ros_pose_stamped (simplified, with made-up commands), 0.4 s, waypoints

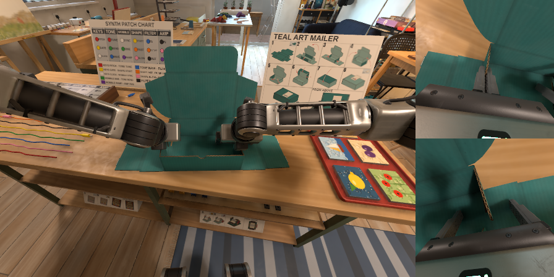R 484 -116 18, 52 -2 -86, -5 -100 0, 105. L 494 108 54, 69 -2 -72, -3 -100 0, 3. Base. Head -3 45. Camera 119 -4 401, 71 -4 -70, -5 -100 0
right_pose: {position: {x: 0.4836, y: -0.1162, z: 0.0181}, orientation: {x: 0.963, y: -0.023, z: 0.268, w: 0.007}}
right_gripper: {position: 0.1046}
left_pose: {position: {x: 0.4939, y: 0.1083, z: 0.0541}, orientation: {x: 0.927, y: -0.014, z: 0.374, w: 0.005}}
left_gripper: {position: 0.0030}
base: {forward: 0.0000, left: 0.0000, turn_left: 0.000}
head: {pan: -0.053, tilt: 0.784}

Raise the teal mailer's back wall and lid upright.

right_pose: {position: {x: 0.4838, y: -0.1194, z: 0.0056}, orientation: {x: 0.963, y: -0.026, z: 0.267, w: 0.016}}
right_gripper: {position: 0.1047}
left_pose: {position: {x: 0.4877, y: 0.1085, z: 0.0440}, orientation: {x: 0.930, y: -0.014, z: 0.367, w: 0.005}}
left_gripper: {position: 0.0046}
base: {forward: -0.0001, left: 0.0001, turn_left: 0.000}
